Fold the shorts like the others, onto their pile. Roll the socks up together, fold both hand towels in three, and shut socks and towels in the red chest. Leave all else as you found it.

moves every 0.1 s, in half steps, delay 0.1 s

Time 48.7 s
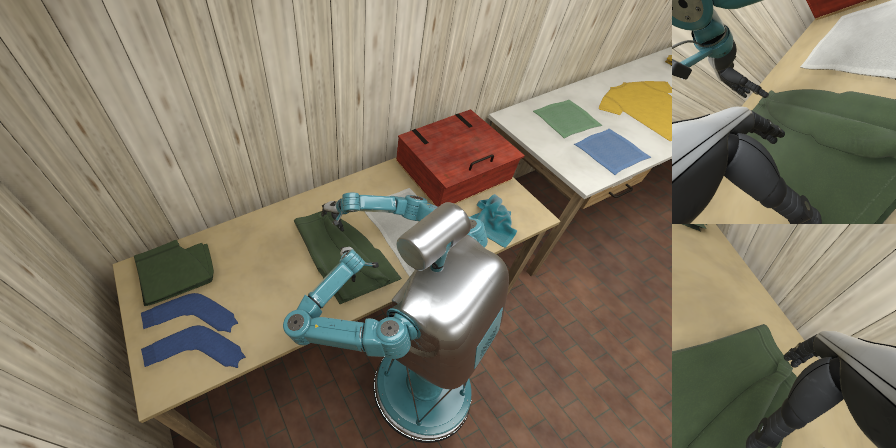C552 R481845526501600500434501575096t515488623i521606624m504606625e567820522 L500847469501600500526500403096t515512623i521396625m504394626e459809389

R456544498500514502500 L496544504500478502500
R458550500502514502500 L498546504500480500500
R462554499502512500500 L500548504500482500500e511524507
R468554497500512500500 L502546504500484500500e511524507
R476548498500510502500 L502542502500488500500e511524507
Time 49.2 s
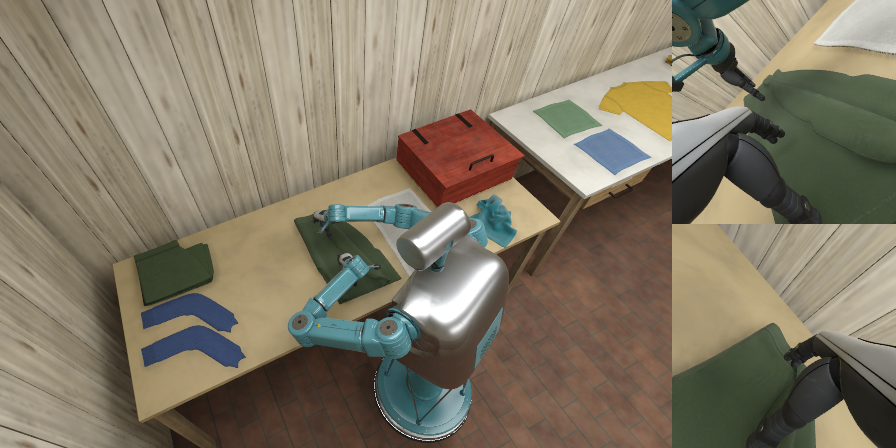C552 R471857526501600500443500582096t515488623i521606624m504606625e557821512 L499858470500600500542500409096t515512623i521396625m504394626e462817391

R482538500500508502500 L502534502500490500500e508520505
R488524501 L502520502
R496510500502502500500 L502508500
R500502498
hold
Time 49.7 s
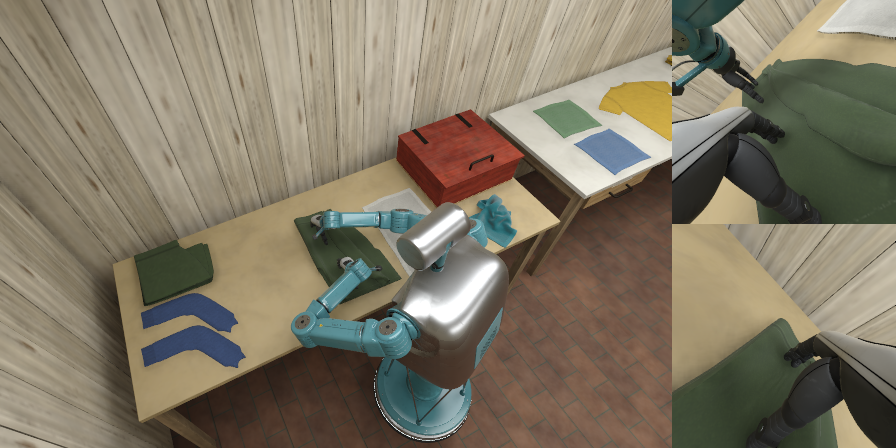C552 R467866526500600500448500586096t515488623i521606624m504606625e553822507 L499865471500600500548500412096t515512623i521396625m504394626e464821392

hold
R505508507 L508510505500498500500
R509518515 L515518509
R512518519498500502500 L521516512
R514508519 L523510512
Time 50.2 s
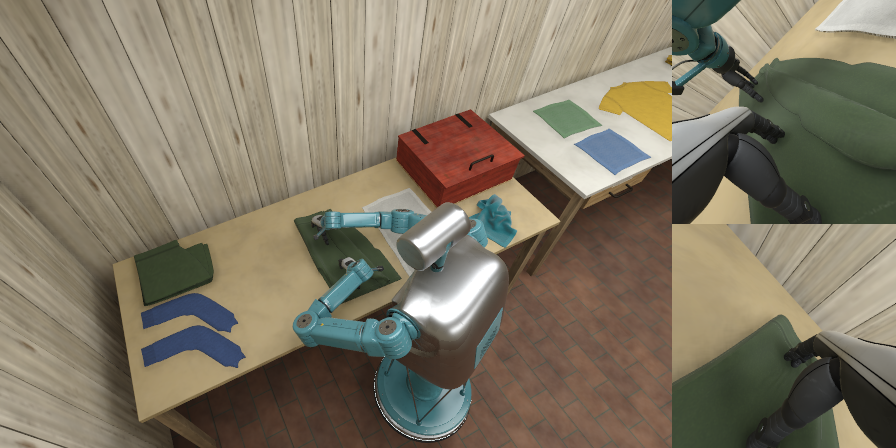C552 R468868528500600500448500586096t515488623i521606624m504606625e554823508 L501868472500600500549500413096t515512623i521396625m504394626e465823394

R518504518 L525506512
R523502516 L527502512500502500500
R525502514500498498500 L527500514
R523500512 L527500514500502500500
R523500512500498500500 L525500512500502500500
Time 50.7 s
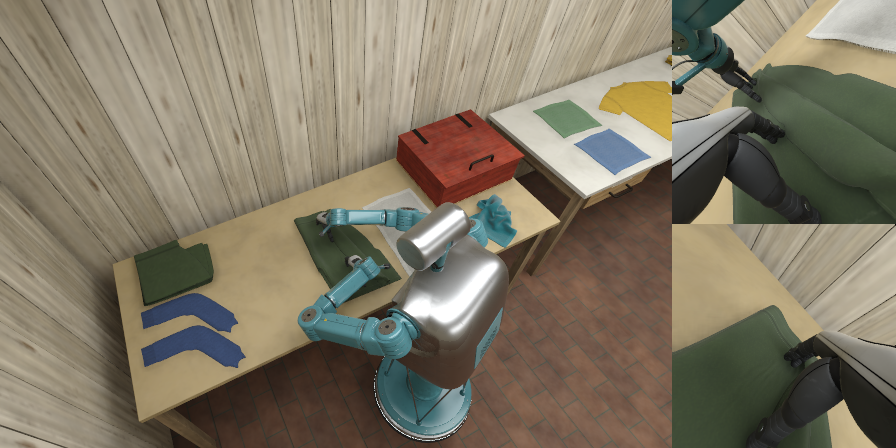C552 R473869532500600500448500585096t515488623i521606624m504606625e559826512 L508869475500600500548500412096t515512623i521396625m504394626e468825400

R525502512500498500500 L525500512500504500500
R525502512500498500500 L527502512
R525500512500498500500 L527500514500502500500
R525500514500498500500e526500520 L527500514500502500500
R525500512498496500500 L527500512500504500500
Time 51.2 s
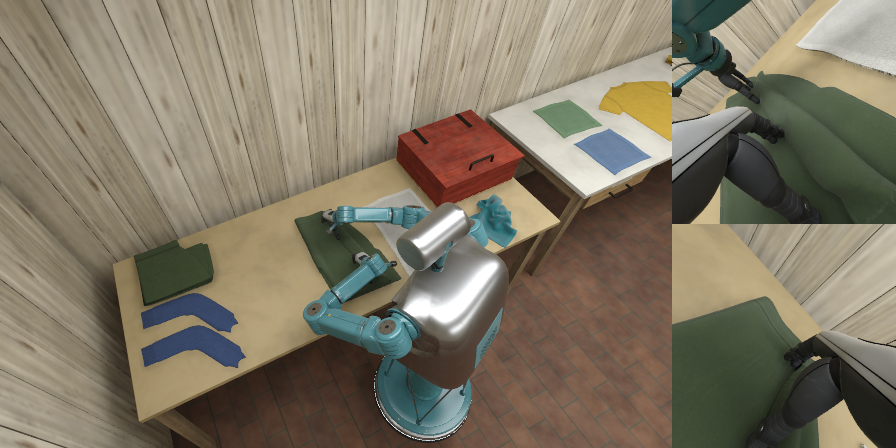C552 R480869535500600500446500584096t515488623i521606624m504606625e566828516 L515869479500600500546500411096t515512623i521396625m504394626e472827406

R525500512m499500500 L527500512e512498521
R523502512500498500500 L523500512500502500500e512496521
R515500509 L515500509
hold
hold
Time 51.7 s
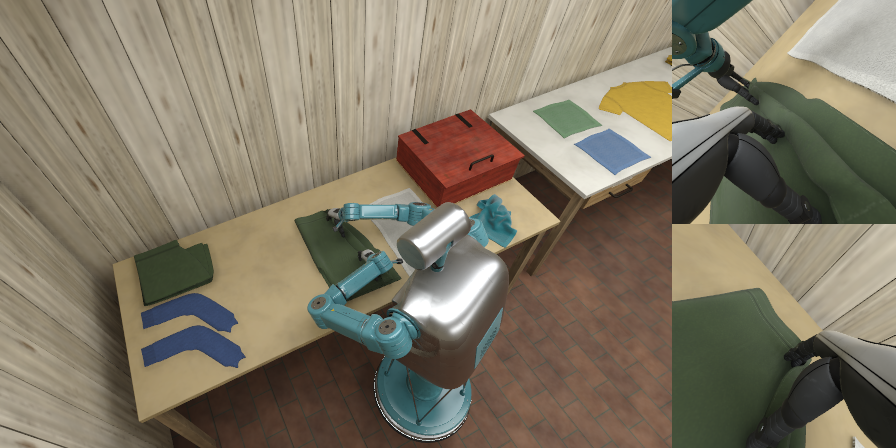C552 R485869538499600500444500583096t515488623i521606624m504606625e572829520 L521869482500600500545500411096t515512623i521396625m504394626e476826411

Rm500500501
hold
hold
hold
hold
Rm500500499
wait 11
Rm500500501
hold
hold
hold
R510502505500498498500 L508500503500502500500
R517502508 L517500508
R523502510498498500500m500500499 L523500510500504500500
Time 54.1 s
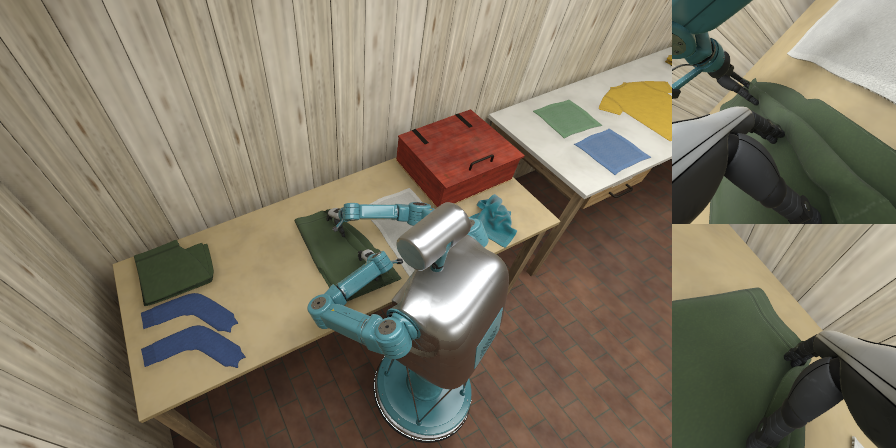C552 R486869538500600500444500583096t515488623i521606624m504606626e573829521 L521869482500600500544500410096t515512623i521396625m504394626e476826412

R523502510498496500500 L523500510
R523500510 L521502510500502500500
R523500510500498500500 L521502510500502500500
R523502510500498500500 L521500510500504500500i500498499
R521502510500496500500 L521500510
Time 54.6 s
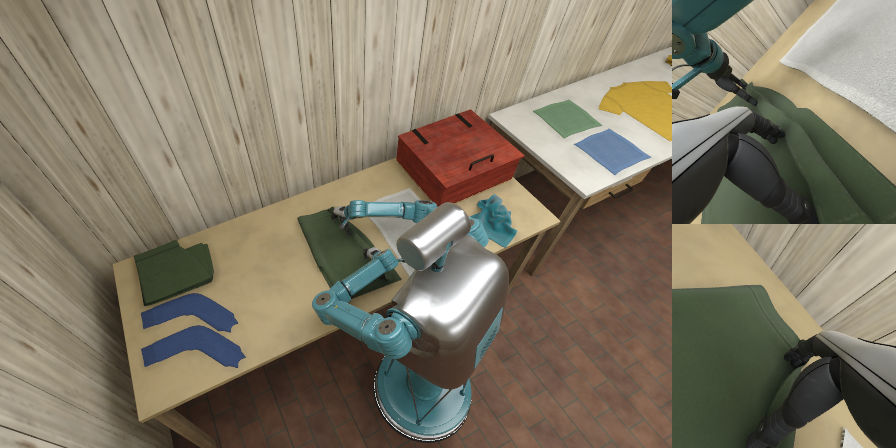C552 R491869540500600500442500581096t515488623i521606624m505606625e579830523 L527869484500600500542500409096t515512623i521396625m504394626e480827416

R521500510 L521500510500504500500i500497499
R523500510500498500500 L521500510
R523500510500496498500 L521500510i500495498
R521502510m499500501 L519500510500502500500
R511502507 L514500505
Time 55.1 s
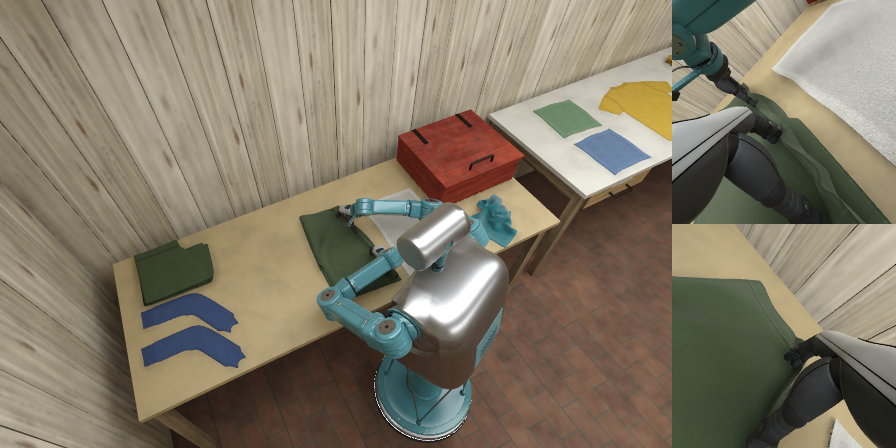C552 R498869543500600500439500579096t515488623i521606624m505607625e586830526 L533869487500600500540500408096t515512623i521394624m504394626e484828420

R504500502
Li501498499
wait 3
Rm500499499
Li501496499
hold
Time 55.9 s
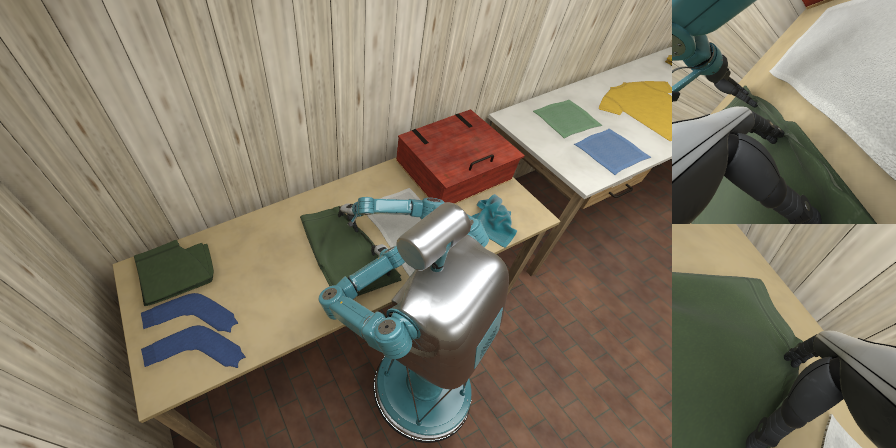C552 R499869544501600500439500579096t515488623i521606624m504606626e587830526 L535869487500600500539500408096t515512623i521396625m504394626e485828421

Li501496499
hold
hold
Li500500499
Rm500498500 Lt500498501i500501500
R504502502t500506501i500494501m500493500 L504500502t500489502i500506502m500506500
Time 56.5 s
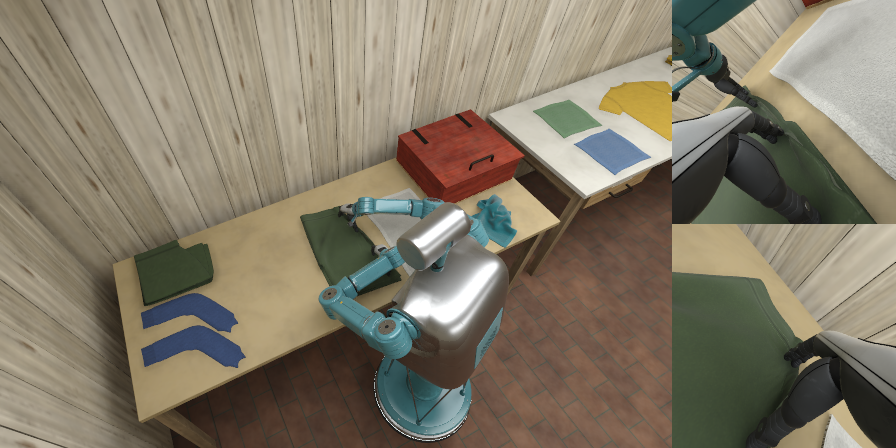C552 R499869544501600500439500579096t515488623i521606624m504606625e587830526 L535869487500600500539500408096t515512623i522394624m504394626e485828421

R510502505t500511501i500489501m500487500 L511500507500502500500t500484501i500510501m500511500
R515500507498498502500t500512501i500488501m500487501 L519500510500504498500i500511500m500511500
R519498510t499513500i500488500m500487500 L525500512500504498500t500491500i500509500m500511500e515494517
R523496510500498500500t499509501i500495501m500497500 L529494515500504500500t500496500i500510500m500511500
R523494510t500525499i500485500m500492499 L531482517500506500500t501489500i500505501m500502500
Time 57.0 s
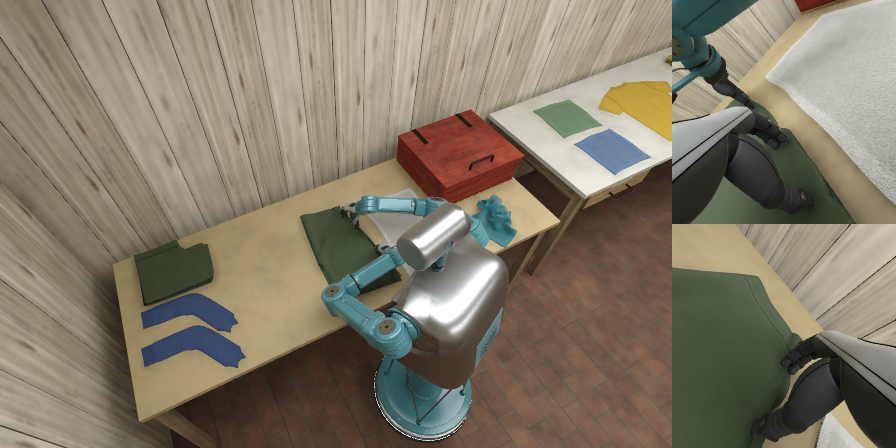C552 R503868545500600499438501578072t516502624i521590626m504588625e591830527 L539868490500600500537500407071t515495625i521408626m504409626e488827423

R523488510t501539495i499476498m500487499 L521470512500506500500t502474497i500514500m500505499
R521480508t501539492i499475496m500485498 L509460507500504500500t503461491i499522498m500510498
R516470505500502502500t502527492i500479495m500483498 L496456504500504500500t502470492i499520497m500512498
R510464501t498474503i501515501m500506501 L484458499500506500500t498523503i500491500m500498501e478468502
R506472497500502500500t498464506i501524503m500514502 L480470494e474466498
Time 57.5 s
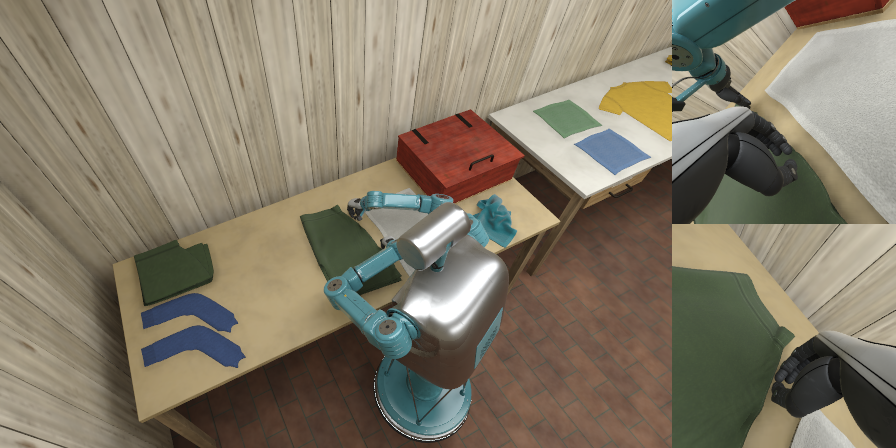C552 R508863547499600499438500579005t518545618i521560622m504570623e596828530 L542859492500600500532500405016t517458618i520432624m504422624e490824427

Lm500494501
L498498500
hold
R500500500 L500500500
hold
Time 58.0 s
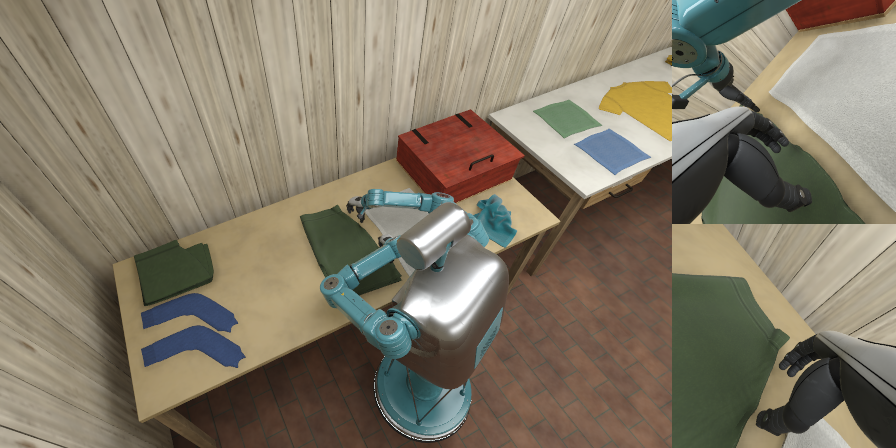C552 R509861547500600499439500579062t515509624i521585625m504586625e596827530 L540856491500600500531500405062t515492625i521415626m504414625e487819427

R500496500 L498498498
R502492496 L490492497e488488497
R503484492500502500500 L480484494500502500500e477474492
R505476488 L469476489500504500500e465464487
R507470485500502500500 L459470484500504500500e462468479
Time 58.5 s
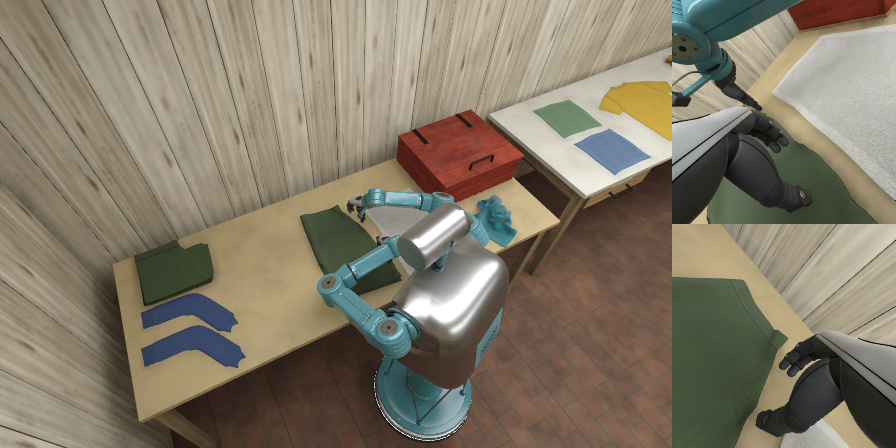C552 R509858546500600499439500579062t515508624i521585625m504586625e596826530 L537854490500600500530500405062t515492625i521415626m504414625e484817426

R510466483500504500500 L453468484500504500500e460476472
R510464479500504500500 L449466483500504500500
R510466477500504498500 L447466483498504500500
R510468477 L445468485498504500500
R512470475500504500500 L445472485500504500500
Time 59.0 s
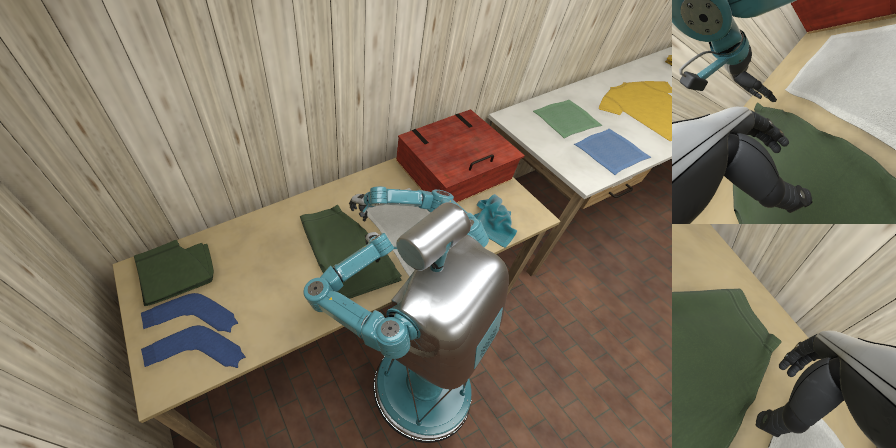C552 R512850541500600500442500581062t515508624i521585625m504586625e595824531 L525846486500600500527500404062t515492625i521415626m504414625e474810419

R512474473500504500500 L445476485500504500500
R512476473500504498500 L443480487e474498457
R512478473 L441482487500502500500
R513480471500502500500 L441484487500502500500
R513482469500502500500 L441484489
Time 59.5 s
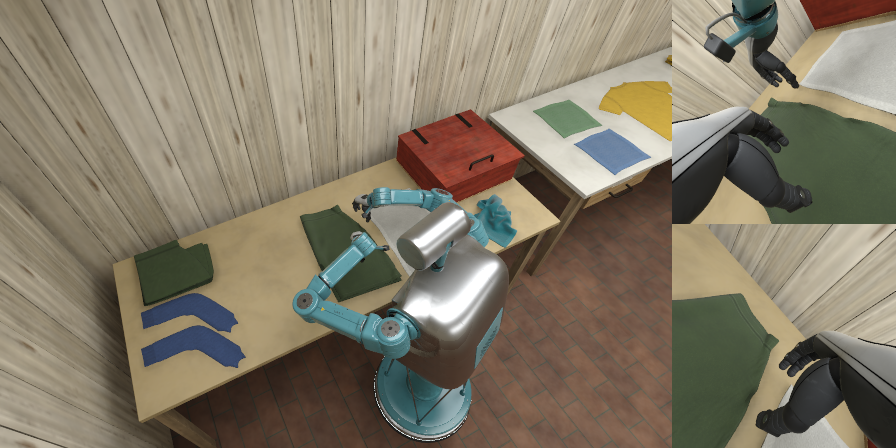C552 R515842533500600500444500583062t515508624i521585625m504586625e594823532 L508839482500600500524500403062t515492625i521415626m504414625e465808407

R513484469500504500500 L441484489500502500500
R513484467e493484505 L439484491
R513484465e495472512 L437486490
R513486463500502498500e493472509 L436486492500502500500
R514488461498504498500e489476507 L436490492
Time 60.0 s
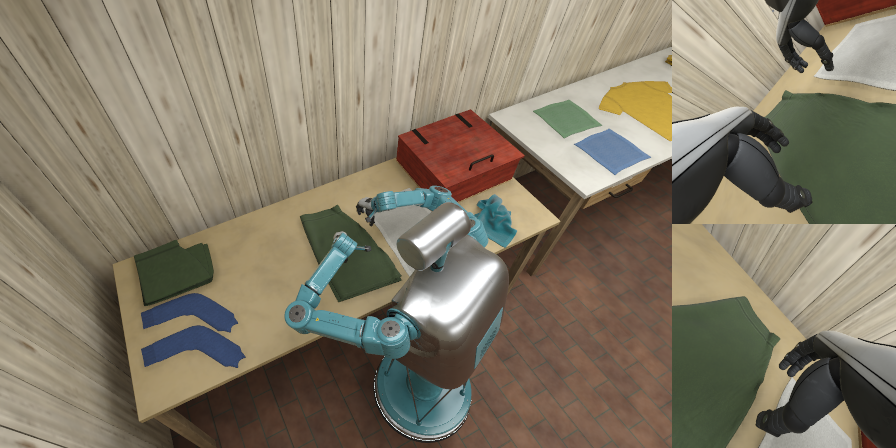C552 R519838524500600501446499584062t515508624i521585625m504586625e593820533 L492835480500600500523500403062t515492625i521415626m504414625e460805396

R512490461e489476507 L436490492
R511492463500502500500e489474507 L440494495
R511494469500502500500e491470507 L448496495500502502500
R508496475e493472507 L460498496
R506498482e495478506 L472498498
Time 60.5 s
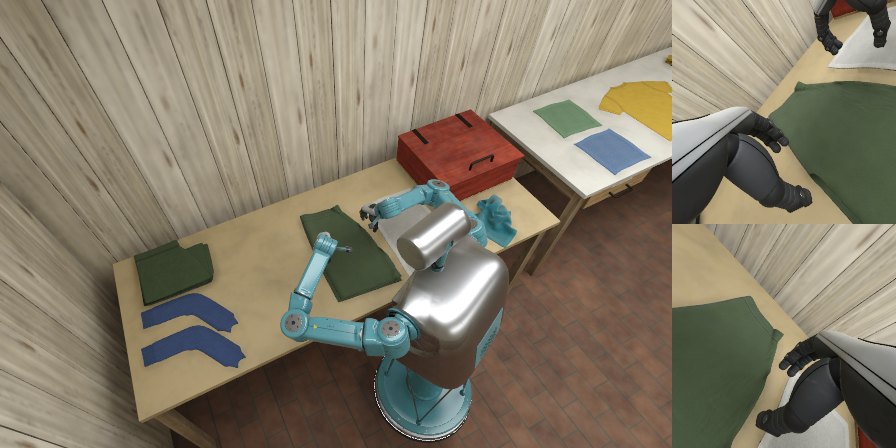C552 R522836515500600500448500586062t515508624i521585625m504586625e590813535 L476833478500600500521500402062t515492625i521415626m504414625e457804388

hold
L498500500
R500500500
hold
R500502500 L500502504
R498510502500502500500e502498502 L497510512
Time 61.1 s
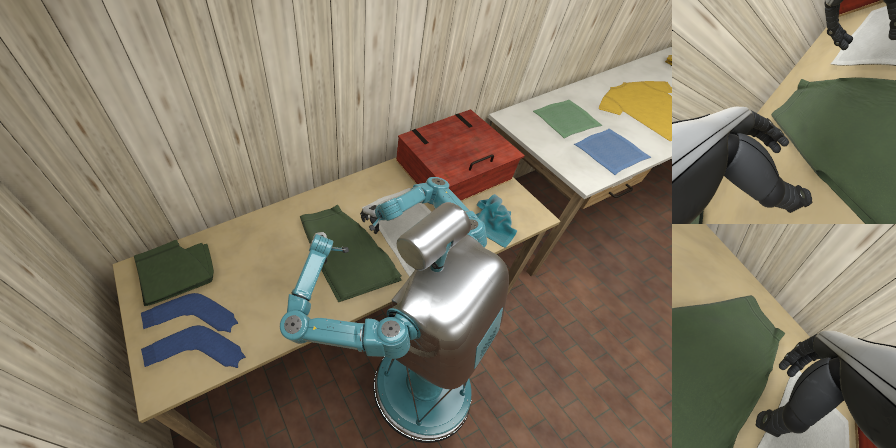C552 R522836513500600500448500586062t515508624i521585625m504586625e589810535 L474833478500600500521500402062t515492625i521415626m504414625e457803387

R496522504e504494502 L496520522498498500500
R494532503500502500500e508494503 L493530532
R494538503500504500500e508492505 L491534537500496500500
R495540506e506494503 L491540535
R495540506500504500500e506506501 L491542531500496500500
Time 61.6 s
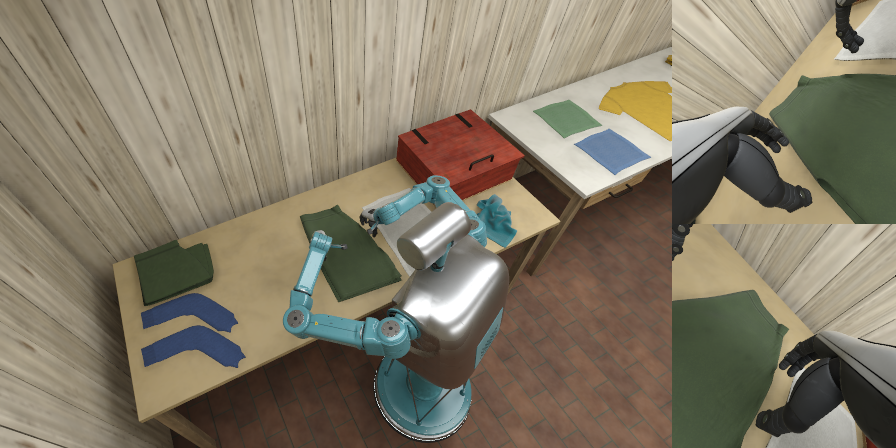C552 R521843514500600500450500587062t515508624i521585625m504586625e590809536 L472840485500600499523499403062t515492625i521415626m504414625e459806392

R496540504e504516496 L493542530502496500500
R496540502500502502500e502518496 L494542526502496500500
R496540502500504502500 L496544522500496500500
R496540502 L494544518500496500500
R498540500 L497544514
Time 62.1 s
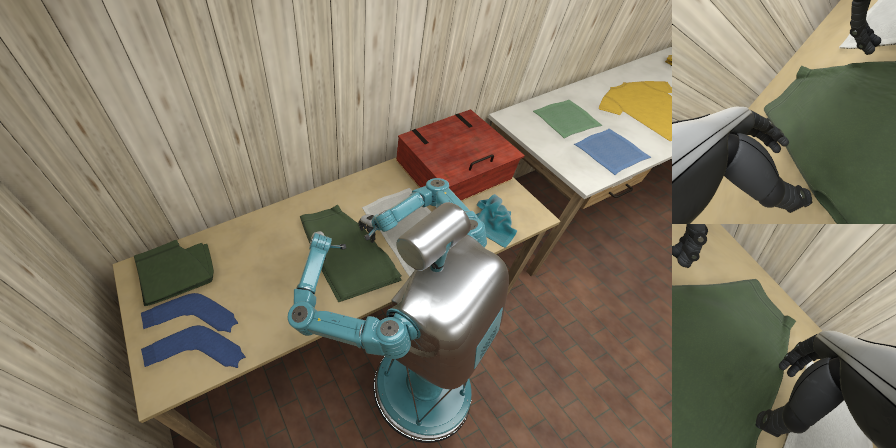C552 R520854515500600500453500588062t515508624i521585625m504586625e591812535 L471852493501600499526499404062t515492625i521415626m504414625e462811398

R500542500 L497546510500498500500
R498540502 L497548508
R498538500 L499548506
R500532498 L500538502
R500522500 L500528500
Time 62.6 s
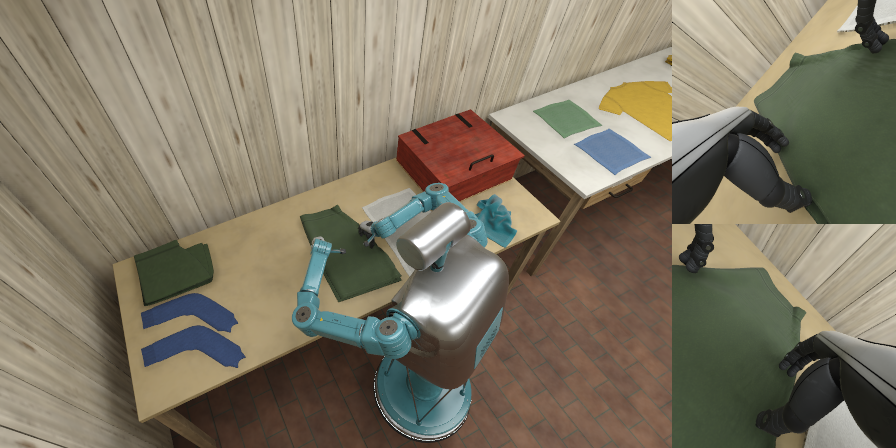C552 R519865515500600500453500588062t515508624i521585625m504586625e592817534 L470864495501600499527499404062t515492625i521415626m504414625e465817400

L500514500
R500504500
L500500500
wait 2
R500502500 L500504500
R500506500 L500506500
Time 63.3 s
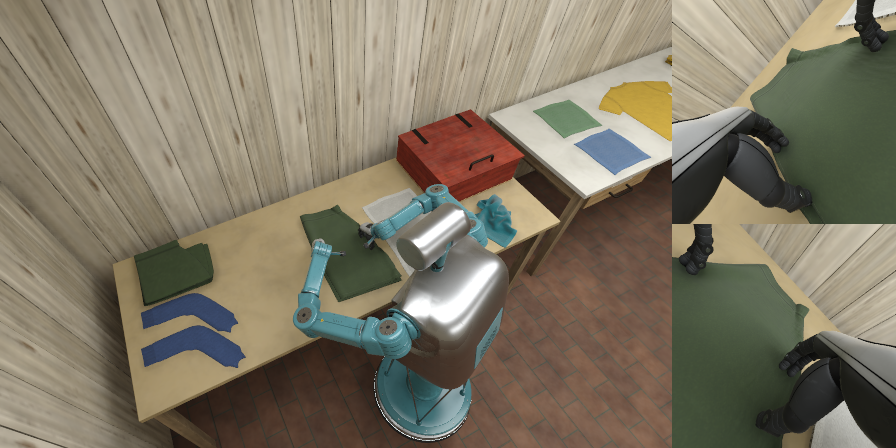C552 R519867515500600500453500588062t515508624i521585625m504586625e593819533 L470867495500600499527499404062t515492625i521415626m504414625e465819399

R500508500 L500508500
R500508500 L500508500
R500506500 L500508500
R500506500 L498508500
R500508500
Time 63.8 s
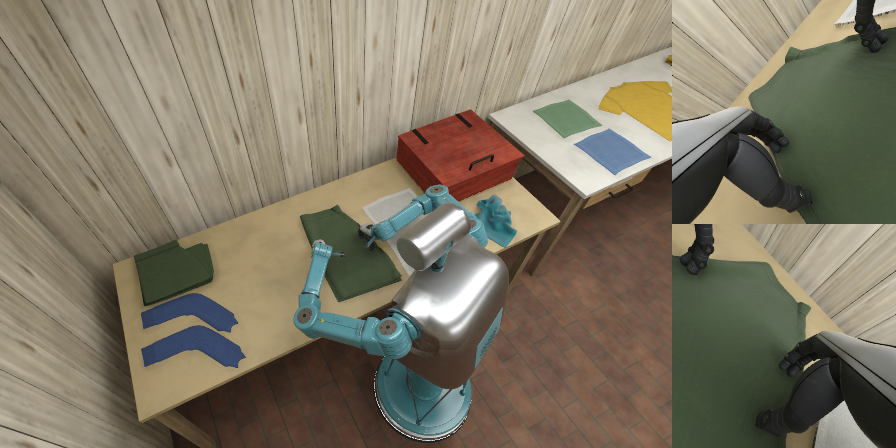C552 R519868515500600500453500588062t515508624i521585625m504586625e593820533 L470868495500600500527500404062t515492625i521415626m504415625e466820399

R500508500
R500508500 L500506498
hold
Rt499500500 L498506500
L498506500
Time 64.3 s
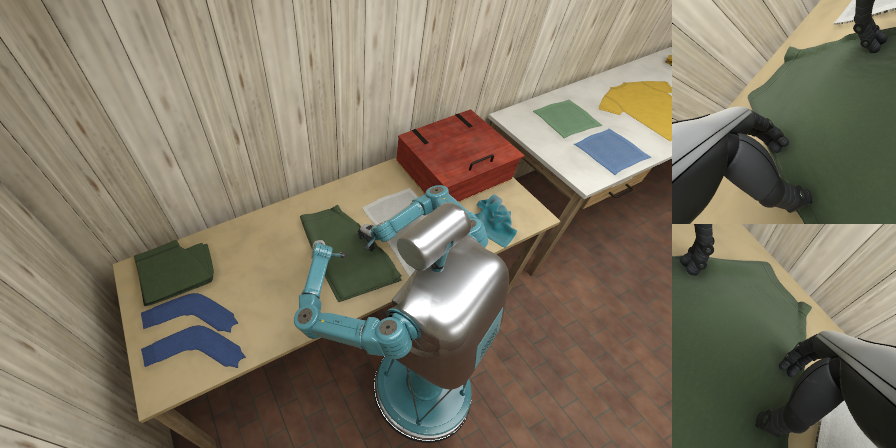C552 R519869515499600500453499588062t515508624i521585625m504586625e593820533 L470869495500600500527500404063t515492625i521415626m505414625e466820399

Lm499500501
Rt500500501m500500501
hold
Li501500500
Rt500503500i500496500m500496500 Li501500499
Ri500495500m500495500
Ri500495500m500495500 L496508498
Rt500503500i500495500m500495500
Rt500504500i500495500m500495500 L498508500i500500501
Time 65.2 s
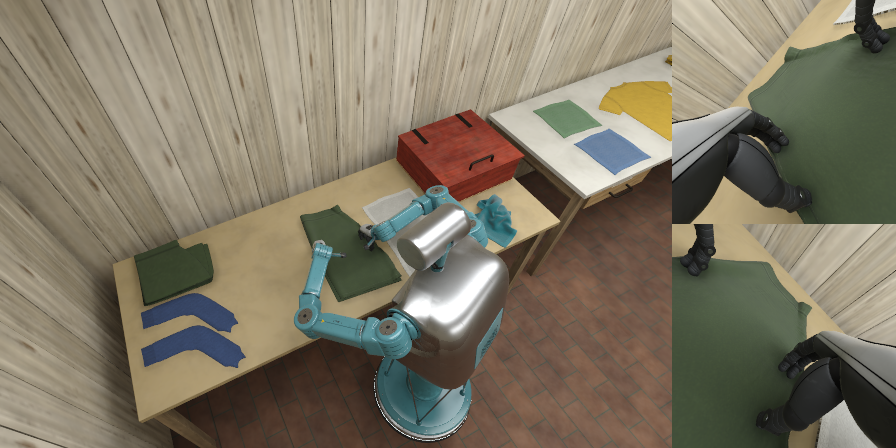C552 R519869515499600500453499588058t515509625i521582625m504582625e593820533 L470869495500600500527500404063t514492625i522415625m504414625e466820399

Ri500495500m500495500
Ri500495500m500495500 L498508498
Rt500504500i500495500m500495500
Ri500495500m500495500 L498510498t501499499
Rt500505500i500495500m500495500
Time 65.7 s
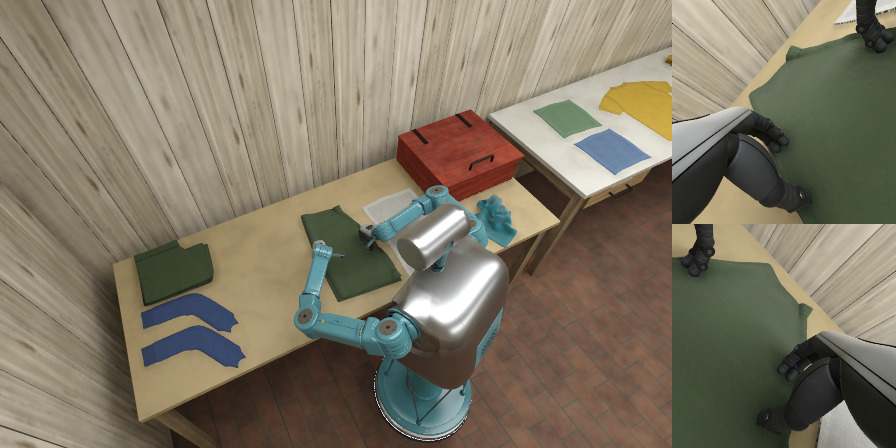C552 R519869515499600500453499588051t515510625i521576625m504577625e593820533 L470869495500600501527500404063t514492625i522415626m504415625e466821399

Ri500494500m500495500 Li499499499
Rt500505500i500494500m500495500
R502510500t500506500i500494500m500495500
Ri500493500m500495500
R502508500t500506500i500493500m500495500
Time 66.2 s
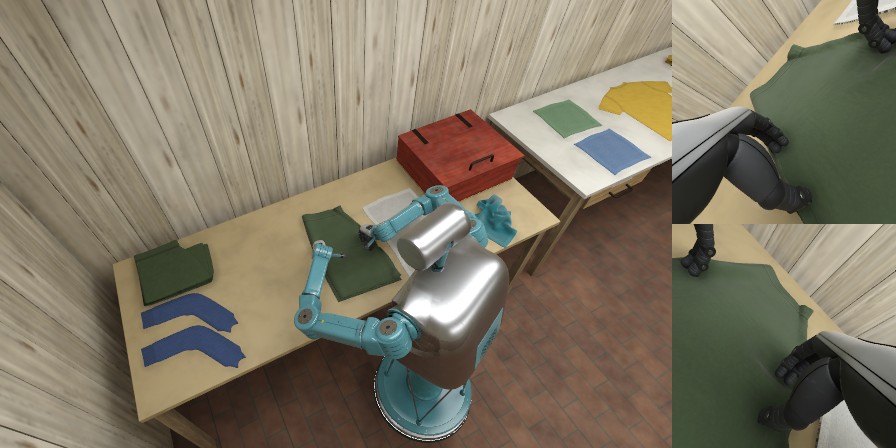C552 R519869515499600500453499588043t515512625i521571626m504571625e593820533 L470869495500600501527501404062t515492624i521414625m504415625e466821399

Rt500506500i500492500m500495500
Rt500507500i500491499m500495500 Li500500501
Rt500508500i500490499m500495500 Lt500500501
Rt500508499i499496499m500495500 L496510498
Rt500509499m500495500 Li501501500
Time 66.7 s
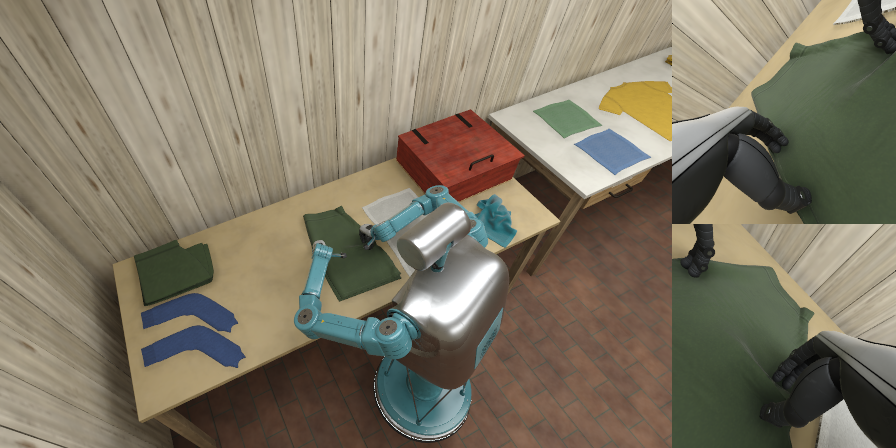C552 R519869515499600500453499588029t515518625i522561626m504563625e593820533 L470869495500600501527501404062t515492624i521414625m504415625e466821399

Rt500508499m500495500 Lm499499500
Rt500507500m500494500
Rt500507500m500494500
Rt500508500m500499499
Rt500506499i500498499m500497498 Lt500501499
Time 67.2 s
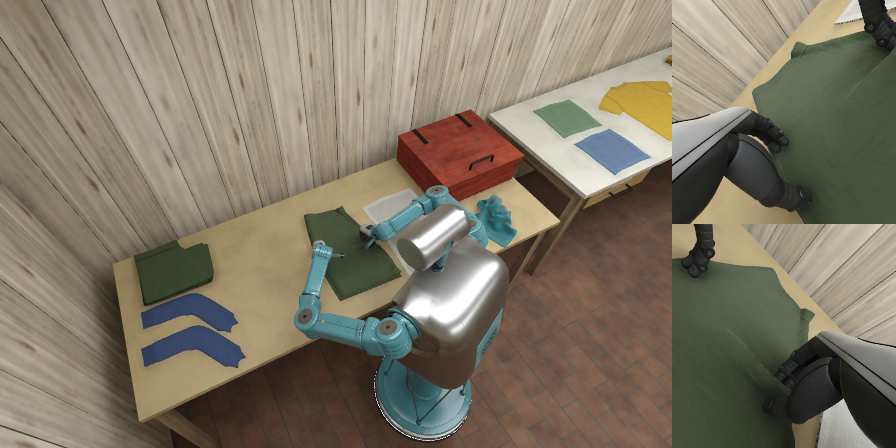C552 R519869515499600500453499588020t515524625i521560626m504558627e593820533 L470869495500600501527501404062t515492625i521415625m504414625e466821399

R504508500t501520494i500488496m500491496
Rt503533487i499479491m501487494 Lm499500501
R502508502t504537483i499477489m501486493
L498510498
hold
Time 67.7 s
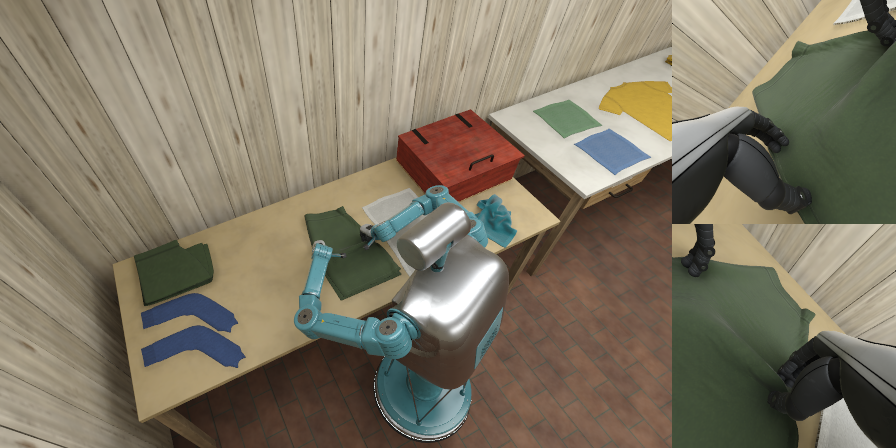C552 R519869515499600500453499588006t515534623i520554624m504555625e593820533 L470869495500600501527501404062t515492624i521415625m504414625e466821399

R502508502i500478489m501486493 Li500499500
Rt506533484m501485493 Lt500500501
R502510500
Ri499478489
R502508500t505534483
Rm497485493
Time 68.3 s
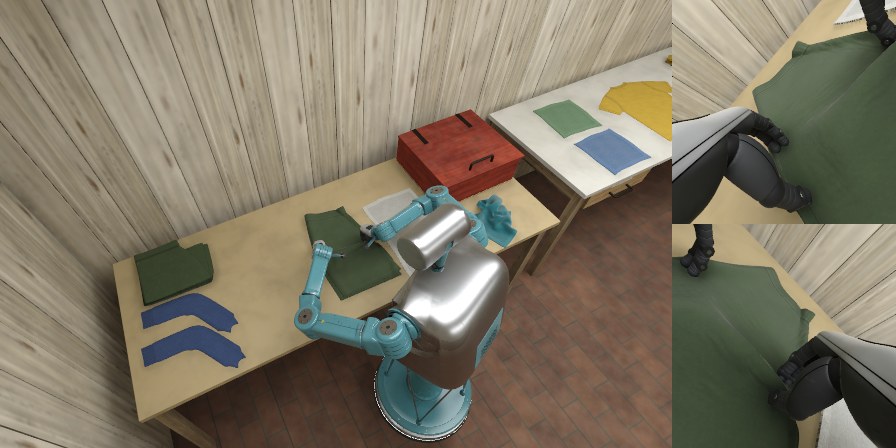C552 R519869515499600500453499588004t514534623i521553624m508554625e593820533 L470869495500600501527501404062t515492625i521415625m504414625e466821399

Rt505535483
Li499500500
R502510498i498478489 L498508498
hold
L496510498m500499501
R502508498498500498500t505536483m496485493 Lt501501499
hold
L498510498i501500500
Rt505537482i497478488m496484492
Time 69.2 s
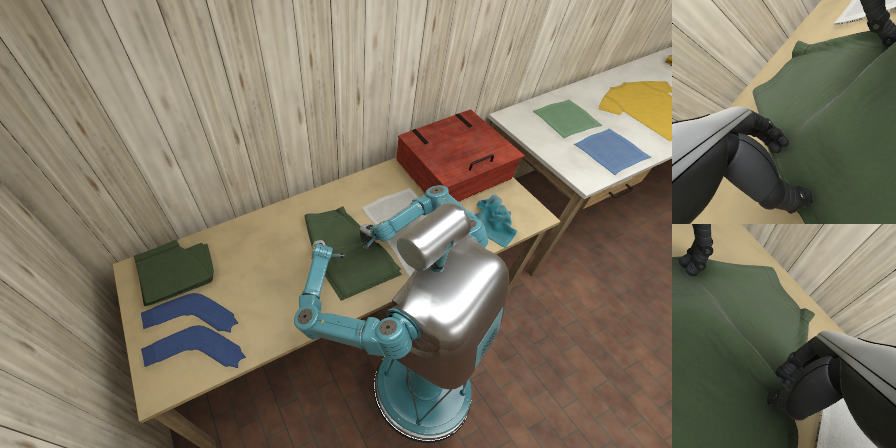C552 R519869515499600500454500589004t515533624i522552624m509553626e593820533 L470869495500600501527501404062t515492624i521415625m504414625e466821399

hold
R502510500
Ri498477488
Lt500500501
hold
Rt507538482m501484492
hold
